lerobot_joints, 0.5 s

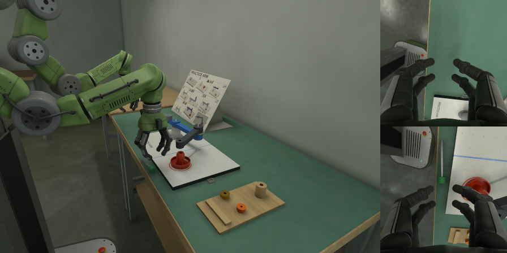R joints -13 -26 54 80 127 139 123, 409 -123 90, 0 0 -100, 96 29 0, 35, tips 18 -25 146, 18 25 146, -18 26 147, -18 -25 147. L joints 34 -23 47 88 120 147 -76, 352 386 100, -1 1 -100, 95 30 0, 36, tips 18 26 146, 18 -26 146, -18 -26 147, -18 26 147. Torso joints 828. Base. Camera 311 -795 461, 30 88 -38, 95 -31 2
{"right_j1.pos": -12.7, "right_j2.pos": -25.9, "right_j3.pos": 53.8, "right_j4.pos": 80.2, "right_j5.pos": 126.9, "right_j6.pos": 138.8, "right_j7.pos": 122.9, "right_grip.pos": 27, "right_thumb_x.pos": 18.1, "right_thumb_y.pos": -25.2, "right_thumb_z.pos": 146.3, "right_index_x.pos": 18.4, "right_index_y.pos": 25.4, "right_index_z.pos": 146.3, "right_middle_x.pos": -18.4, "right_middle_y.pos": 25.8, "right_middle_z.pos": 146.6, "right_ring_x.pos": -18.4, "right_ring_y.pos": -25.2, "right_ring_z.pos": 146.7, "left_j1.pos": 34.3, "left_j2.pos": -23.4, "left_j3.pos": 47.2, "left_j4.pos": 88.3, "left_j5.pos": 120.4, "left_j6.pos": 146.7, "left_j7.pos": -76.2, "left_grip.pos": 28, "left_thumb_x.pos": 18.4, "left_thumb_y.pos": 25.9, "left_thumb_z.pos": 146.4, "left_index_x.pos": 18.4, "left_index_y.pos": -25.8, "left_index_z.pos": 146.5, "left_middle_x.pos": -18.4, "left_middle_y.pos": -25.6, "left_middle_z.pos": 146.5, "left_ring_x.pos": -18.4, "left_ring_y.pos": 25.6, "left_ring_z.pos": 146.6, "t1.pos": 827.7, "forward.pos": 0.0, "left.pos": 0.0, "turn_left.pos": 0.0}

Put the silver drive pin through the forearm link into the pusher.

{"right_j1.pos": -12.8, "right_j2.pos": -23.7, "right_j3.pos": 48.3, "right_j4.pos": 80.5, "right_j5.pos": 130.9, "right_j6.pos": 133.2, "right_j7.pos": 126.9, "right_grip.pos": 27, "right_thumb_x.pos": 18.1, "right_thumb_y.pos": -25.3, "right_thumb_z.pos": 146.3, "right_index_x.pos": 18.4, "right_index_y.pos": 25.5, "right_index_z.pos": 146.3, "right_middle_x.pos": -18.4, "right_middle_y.pos": 25.9, "right_middle_z.pos": 146.5, "right_ring_x.pos": -18.4, "right_ring_y.pos": -24.4, "right_ring_z.pos": 146.5, "left_j1.pos": 34.3, "left_j2.pos": -23.4, "left_j3.pos": 47.2, "left_j4.pos": 88.3, "left_j5.pos": 120.3, "left_j6.pos": 146.7, "left_j7.pos": -76.2, "left_grip.pos": 28, "left_thumb_x.pos": 18.4, "left_thumb_y.pos": 25.1, "left_thumb_z.pos": 146.3, "left_index_x.pos": 18.4, "left_index_y.pos": -26.1, "left_index_z.pos": 146.4, "left_middle_x.pos": -18.4, "left_middle_y.pos": -25.4, "left_middle_z.pos": 146.4, "left_ring_x.pos": -18.4, "left_ring_y.pos": 25.5, "left_ring_z.pos": 146.7, "t1.pos": 827.8, "forward.pos": 0.1, "left.pos": 0.0, "turn_left.pos": 0.0}
